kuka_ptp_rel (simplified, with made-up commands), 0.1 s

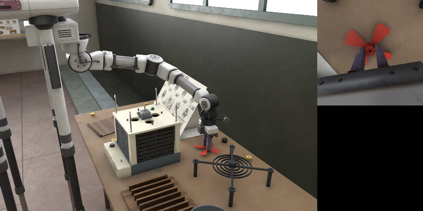R joints 2 81 106 71 93 72 -65, 722 -365 23, 0 0 -100, -16 -99 0, 25. Torso joints 690. Base. Camera 53 -1306 725, 38 84 -40, 91 -42 -2

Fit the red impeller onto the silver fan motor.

PTP_REL {A1 -0.13, A2 0.30, A3 -0.15, A4 0.32, A5 -0.14, A6 0.25, A7 -0.11}
GRIP(14.4)
